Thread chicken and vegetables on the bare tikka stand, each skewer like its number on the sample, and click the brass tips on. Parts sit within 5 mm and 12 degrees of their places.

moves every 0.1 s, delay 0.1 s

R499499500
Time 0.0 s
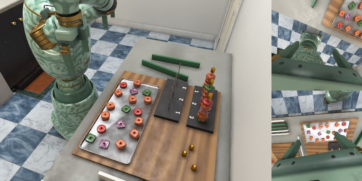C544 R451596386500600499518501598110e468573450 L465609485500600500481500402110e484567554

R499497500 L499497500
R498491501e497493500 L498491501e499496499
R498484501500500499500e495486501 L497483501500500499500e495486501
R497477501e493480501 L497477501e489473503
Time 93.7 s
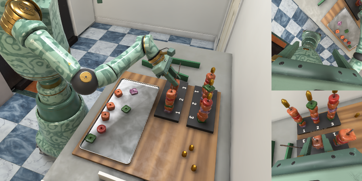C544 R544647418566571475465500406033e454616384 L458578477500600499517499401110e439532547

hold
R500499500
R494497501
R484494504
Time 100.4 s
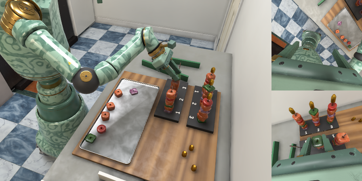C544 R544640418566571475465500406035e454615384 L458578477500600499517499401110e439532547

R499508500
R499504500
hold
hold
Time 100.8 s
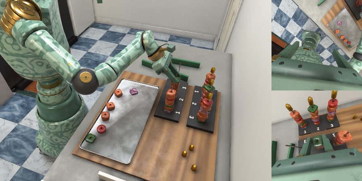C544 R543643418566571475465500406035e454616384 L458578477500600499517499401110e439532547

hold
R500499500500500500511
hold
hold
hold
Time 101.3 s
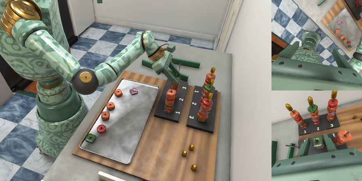C544 R544643418566571475465500406046e454616384 L458578477500600499517499401110e439532547

R493498501
R482494503
R469493500
R460495494500501500500
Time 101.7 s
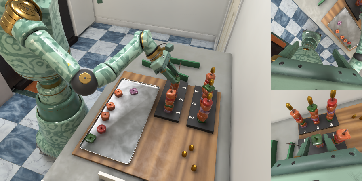C544 R540642419566571475465500406046e453616383 L458578477499600499517499401110e439532547

R455500487
R454504481500502501500
R454507476500502501500
R455509473500502500500
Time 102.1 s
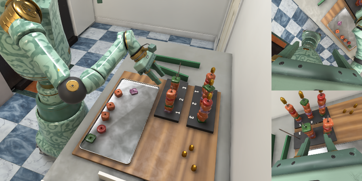C544 R523642415566571475464500407046e443617372 L458578477499600499517499401110e439532547

R456511471500502500500
R457513470500502501500
R458514469500502501500
R458514468500502501500
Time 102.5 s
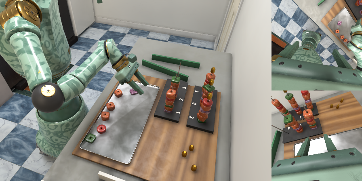C544 R505646403566570473462500408046e429609358 L458578477499600499517499401110e439532547

R459514468
R460515468500502501500
R461515468
R461515468500502501500
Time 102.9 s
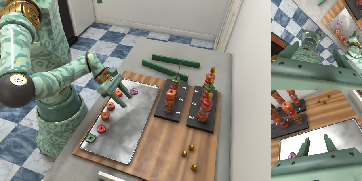C544 R488652390565571472460500408046e417590348 L458578477499600499517499401110e439532547

R461515468
R461515467500502500500
R461515467
R462514468500502500500
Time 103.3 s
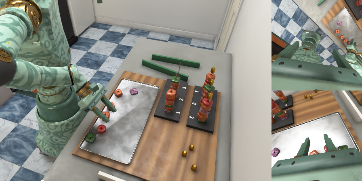C544 R472659377564571470458500409046e414570346 L458578477499600499517499401110e439532547

R465511471
R468508475500501501500
R477504482499501501500
R489501491
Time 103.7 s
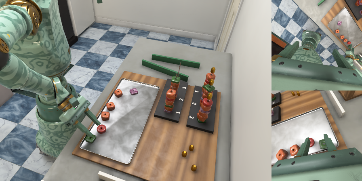C544 R457663365564571470456501410046e413562347 L458578477500600499517499401110e439532547

hold
hold
hold
R501510500
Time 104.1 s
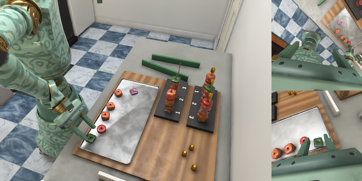C544 R454664363563571469456500410046e413561348 L458578477500600499517499401110e439532547

R503520500
R503523500
R501517500
R499509501
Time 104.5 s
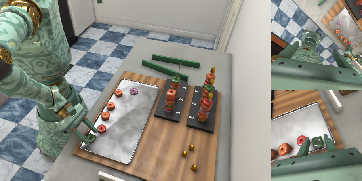C544 R455671363563571469456500410046e413568346 L458578477500600499517500401110e439532547

R499503500
hold
R500500500501500500487
hold
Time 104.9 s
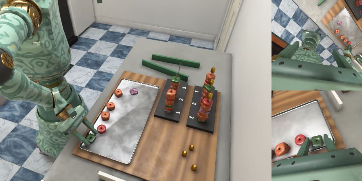C544 R455673363563571469456500410046e413571346 L458578477500600499517499401110e439532547

hold
hold
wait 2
R505489505
R511479510
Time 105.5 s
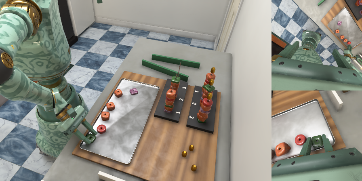C544 R455673363563571469456500410034e413571346 L458578477500600499517499401110e439532547

R520475517499499500500
R527476523
R532476528500498500500
R535477530
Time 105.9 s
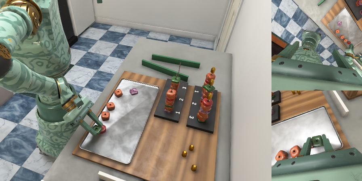C544 R463664369563571469456499410034e413567346 L458578477500600499517500401110e439532547

R536478531500498499500
R536478532
R537479531
R537480531500499500500
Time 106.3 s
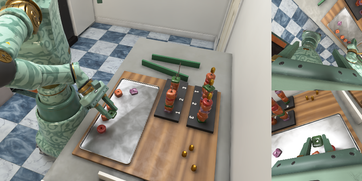C544 R477655382564571470458500409034e414574346 L458578477500600499517500401110e439532547

R537481531500498500500
R537482532
R537482532501498499500e526550523
R537482533e531543528
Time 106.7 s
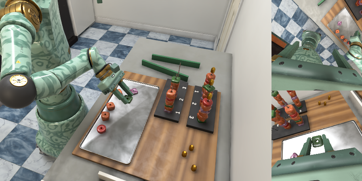C544 R493647394564571471460499408034e420596350 L458578477500600499517500401110e439532547

R537482533500499499500
R537483533500499499500
R538484532500498499500
R537485532
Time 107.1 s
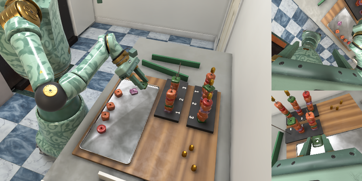C544 R509640408565571473462500408034e435612363 L458578477500600499517500401110e439532547

R537486532500499500500
R537486533500499499500
R536488532500499499500
R534490530500499499500
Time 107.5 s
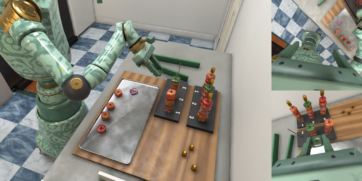C544 R525634421565571474464500407034e449617379 L458578477500600499517500401110e439532547

R530493525
R524496520500499499500
R513499511
R504500503
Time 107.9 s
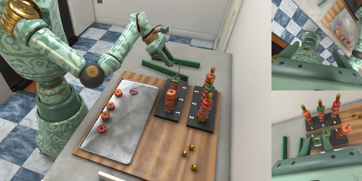C544 R538631432566571475465499406034e459615393 L458578477500600499517500401110e439532547

R500500499
hold
R501500500
R508501503
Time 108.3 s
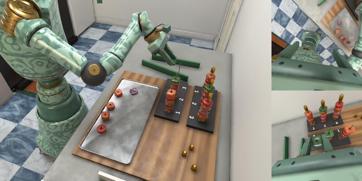C544 R539631433566571475465500406034e460615394 L458578477500600499517500401110e439532547

R516502507
R523502512
R525502514
R518501510
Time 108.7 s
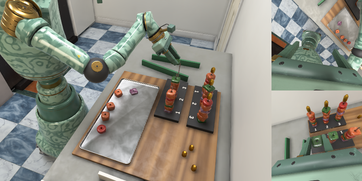C544 R546632436566571475465499406034e462613399 L458578477500600499517500401110e439532547

R509501504
R502504501
R500508500
R499514500
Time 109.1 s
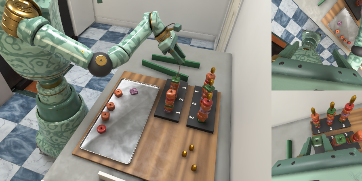C544 R551633438566571475465500406034e464612403 L458578477500600499517500401110e439532547

R500518500
R499525500
R499531501
R499535500
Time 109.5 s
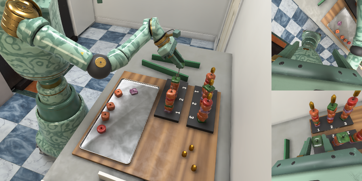C544 R551640438566571475465500406034e463614403 L458578477500600499517499401110e439532547

R499534500
R499533500
R499533501
R499534501
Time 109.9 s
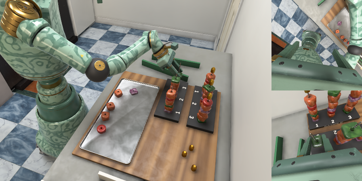C544 R551655438566571475465500406034e461619403 L458578477500600499517499401110e439532547

R499531500
R499524500
R499515501
R500507501
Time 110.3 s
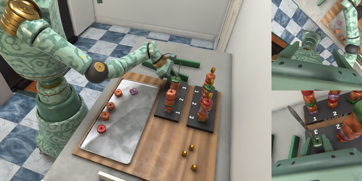C544 R551668438566571475465499406034e459622406 L458578477500600499517499401110e439532547

hold
hold
hold
R499499499
R499499499500500500512
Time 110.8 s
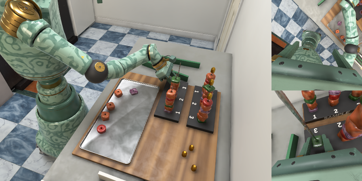C544 R551670438566571475465500406034e459622406 L458578477500600499517499401110e439532547

hold
hold
hold
R498498501
R489494501
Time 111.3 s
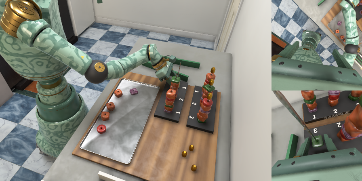C544 R551670438566571475465500406046e459622406 L458578477500600499517499401110e439532547

R479490501501501500500
R468489499501502500500
R460489495500504500500
R454492492499506500500
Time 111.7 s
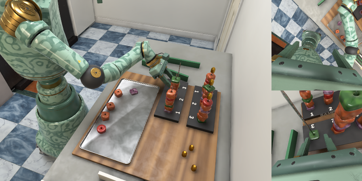C544 R541666438566571475464501407046e456625401 L458578477499600499517499401110e439532547

R452494491499506500500
R450496490500506501500
R450497488500507501503
R450498487500507500500
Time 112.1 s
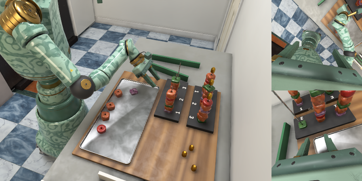C544 R521664435564571470456501410046e447631393 L458578477499600499517499401110e439532547

R450498487499507500500
R450498487499507500500
R451499487499507501500
R451500487500506501500
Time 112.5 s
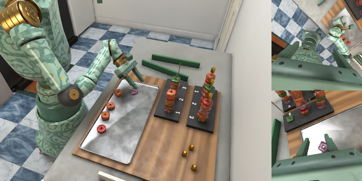C544 R500663430561571464449501414049e434638388 L458578477499600499517499401110e439532547

R453500487499506500500
R459500488499506500500
R466500490499505500500e472510499
R480501494
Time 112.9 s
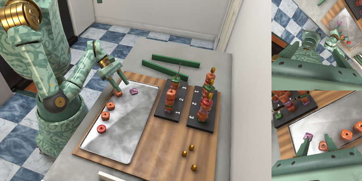C544 R482663426558571460442501418049e420644387 L458578477499600499517499401110e439532547

R492501497
hold
hold
R499510502500503501500
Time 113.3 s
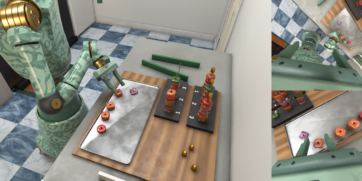C544 R479663425558570459441500419049e416645386 L458578477500600499517499401110e439532547

R499520502500504501500
R500522502500503500500
R500517501
R499510500
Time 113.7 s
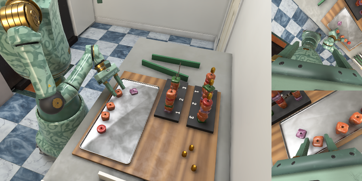C544 R479670425555571456438500422049e416645387 L458578477500600499517499401110e439532547

hold
hold
R500499500500500500482
hold
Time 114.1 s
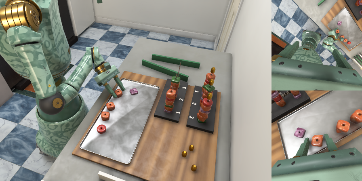C544 R479672425556571456438500422047e416645386 L458578477500600499517499401110e439532547

hold
hold
R499500501500500500497
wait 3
R505489500
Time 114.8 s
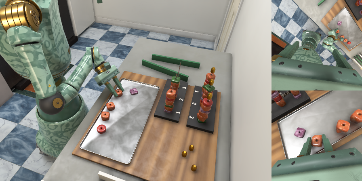C544 R479672425556571456438500422034e416645386 L458578477500600499517499401110e439532547

R512478502500499500500
R522471504500497500500
R530470506500494500500
R537471507500493500500e533489505
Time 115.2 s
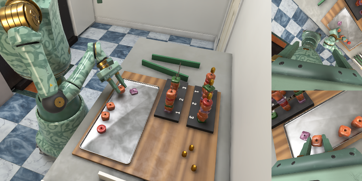C544 R484665426556571457439500420034e419646389 L458578477500600499517499401110e439532547

R541471509500492500500
R543472509500492499500
R544472509500492499500
R545473509500492500500
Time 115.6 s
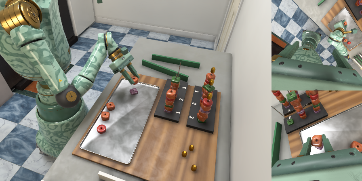C544 R500653429560571463448500415034e433640391 L458578477500600499517500401110e439532547

R545474509501492500500
R545475509501491499500
R545476509500491499500
R546477509500492499500
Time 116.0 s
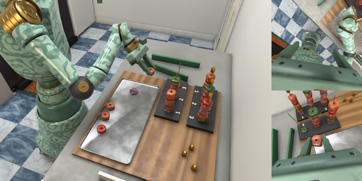C544 R519643433564571470458500409034e447630393 L458578477500600499517500401110e439532547

R546478510500492499500
R545481510500492499500
R542484509500492499500
R537488508501493499500
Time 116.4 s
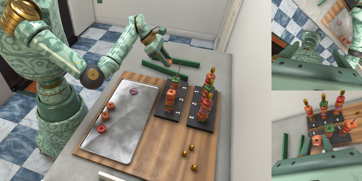C544 R538634436567571477468499405034e458620397 L458578477500600499517500401110e439532547

R530492507501495499500
R517496504500497500500
hold
R500500500
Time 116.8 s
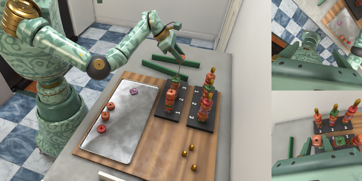C544 R551630439568571482475500403034e463613401 L458578477500600499517500401110e439532547

R499500499500500499500
hold
R500500500
R500503500
